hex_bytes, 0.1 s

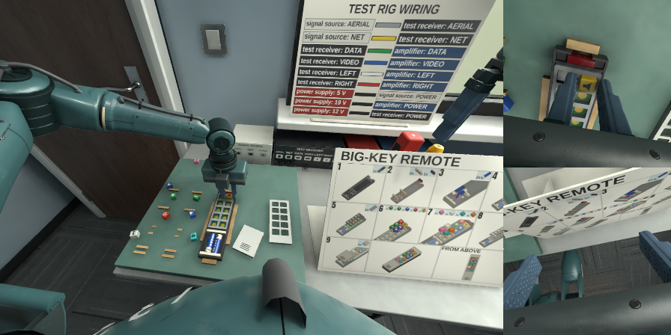R 346 149 228, -1 100 1, 99 1 -12, 110. L -68 434 344, 2 100 0, 99 -2 -12, 24. Base. Camera 495, 0 68 73, 100 0 0

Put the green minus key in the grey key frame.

80080080080080080000080079B7AF800802839C0C800800800
